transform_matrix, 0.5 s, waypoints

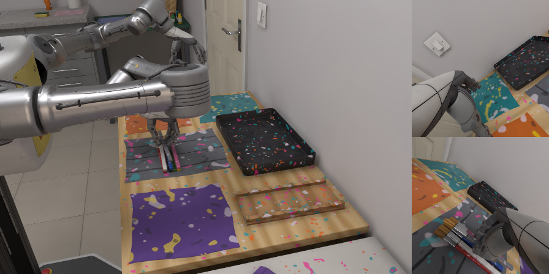R 445 83 855, 0 0 -100, 100 8 0, 8, tips 16 36 134, 26 60 135, 7 61 135, -12 61 132. L 578 347 1007, 0 0 -100, -100 0 0, 104, tips 9 10 133, 25 -112 135, 7 -113 135, -11 -113 131. Base. Camera 375 -924 1427, 18 85 -49, 97 -22 -4
right matrix: -0.078 0.997 -0.005 0.445 0.997 0.078 0.004 0.083 0.004 -0.004 -1.000 0.855; gripper: 0.008; thumb: 0.016 0.036 0.134; index: 0.026 0.060 0.135; middle: 0.007 0.061 0.135; ring: -0.012 0.061 0.132
left matrix: 0.000 -1.000 -0.002 0.578 -1.000 0.000 -0.001 0.347 0.001 0.002 -1.000 1.007; gripper: 0.104; thumb: 0.009 0.010 0.133; index: 0.025 -0.112 0.135; middle: 0.007 -0.113 0.135; ring: -0.011 -0.113 0.131
base: 0.000 0.000 0.000

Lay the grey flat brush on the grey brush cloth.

right matrix: -0.075 0.997 -0.004 0.445 0.997 0.075 0.000 0.085 0.000 -0.004 -1.000 0.842; gripper: 0.000; thumb: 0.017 0.049 0.130; index: 0.024 0.052 0.132; middle: 0.007 0.060 0.135; ring: -0.012 0.058 0.131
left matrix: 0.000 -1.000 -0.001 0.578 -1.000 0.000 -0.001 0.347 0.001 0.001 -1.000 1.007
